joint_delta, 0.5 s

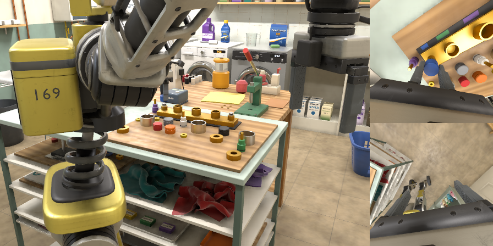R joints -9 124 21 117 -55 84 -146, 341 -317 314, 0 0 -100, 0 -100 0, 110. L joints 69 88 -82 73 93 -77 -16, 343 615 97, 0 0 -100, 0 -100 0, 34. Torso joints 482. Base. Camera -26 -730 482, 31 89 -34, 95 -33 0

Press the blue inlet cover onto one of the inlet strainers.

L471487483487512545497490 B500500500
